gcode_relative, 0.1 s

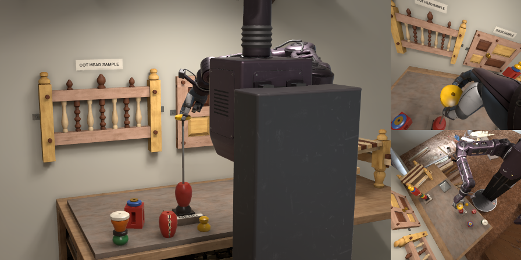R 594 -64 368, 16 38 -91, 92 -38 0, 46, tips 13 9 104, 20 68 106, 5 68 105, -9 35 47, -18 35 43. Base. Camera -898 576 631, 89 -41 -19, -42 -91 0

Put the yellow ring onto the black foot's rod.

G91 G1 X0.7 Y0.4 Z-2.9 A0.0 B0.0 C0.0 S31.9
